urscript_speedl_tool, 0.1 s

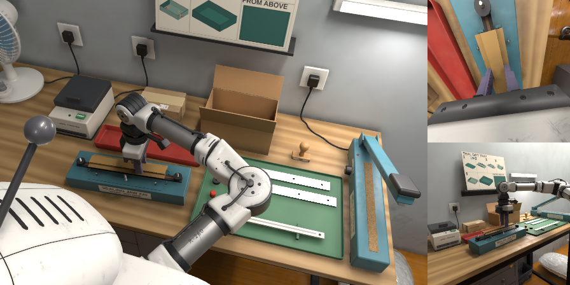R -174 847 671, 0 100 -1, -16 -1 -99, 25. Base. Camera 945, 4 74 67, 100 -5 0

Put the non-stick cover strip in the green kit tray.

speedl(in_tool([0.177, 0.007, -0.095, 0.00, 0.00, 0.00]), a=5)
rq_move(210)
set_base([0.000, 0.000, 0.00])
